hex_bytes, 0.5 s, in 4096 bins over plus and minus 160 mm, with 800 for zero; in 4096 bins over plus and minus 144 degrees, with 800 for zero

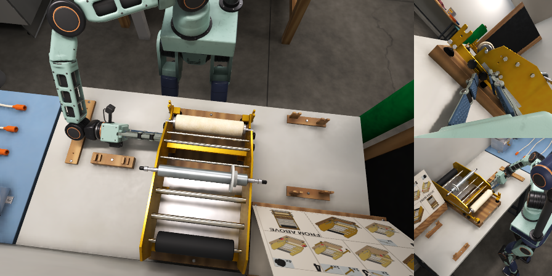R -155 794 279, 99 0 -11, -4 -91 -41, 29. Base. Camera 871, 1 94 33, 100 -1 0

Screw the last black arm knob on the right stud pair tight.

80A8018067FD802A0AE0B800800800
